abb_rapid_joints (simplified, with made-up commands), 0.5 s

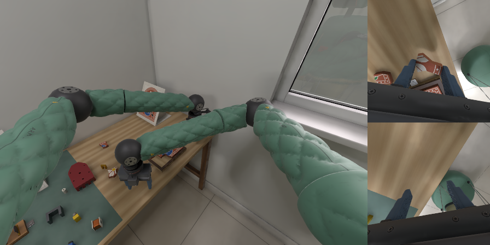R joints 79 19 -98 121 -106 85 112, 515 105 834, 0 0 -100, -15 -99 0, 72. L joints 88 7 -105 80 -90 74 -13, 791 -186 832, 0 0 -100, -100 -5 0, 51. Torso joints 657. Base. Camera 151 -16 1429, 78 -13 -61, -17 -99 0
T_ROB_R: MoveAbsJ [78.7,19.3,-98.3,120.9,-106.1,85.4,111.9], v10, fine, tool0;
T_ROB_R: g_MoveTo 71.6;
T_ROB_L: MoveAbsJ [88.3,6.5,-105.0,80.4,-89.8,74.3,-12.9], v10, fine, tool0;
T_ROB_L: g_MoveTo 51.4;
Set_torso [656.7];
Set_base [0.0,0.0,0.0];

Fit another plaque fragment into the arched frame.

T_ROB_R: MoveAbsJ [79.0,19.3,-98.1,121.0,-105.7,85.6,112.0], v10, fine, tool0;
T_ROB_L: MoveAbsJ [90.2,10.7,-105.7,83.1,-88.7,74.3,20.3], v100, fine, tool0;
T_ROB_L: g_MoveTo 41.8;
Set_torso [652.2];
